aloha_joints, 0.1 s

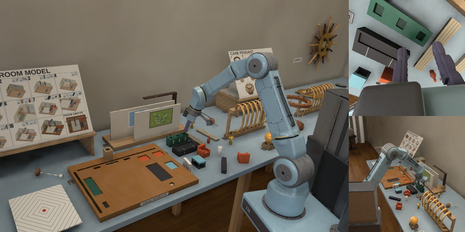R joints 72 28 11 106 -3 36 -50, 322 -468 72, 25 -17 -95, -47 -88 3, 37. Torso joints 369. Base. Camera 794 753 702, -29 -87 -40, -96 29 7
[1.252, 0.493, 0.186, 1.842, -0.044, 0.635, -0.877, 0.51, 0.369, 0.000, 0.000, 0.000]

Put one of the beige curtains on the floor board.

[1.255, 0.490, 0.047, 1.821, -0.069, 0.757, -0.715, 0.51, 0.369, 0.000, 0.000, 0.000]
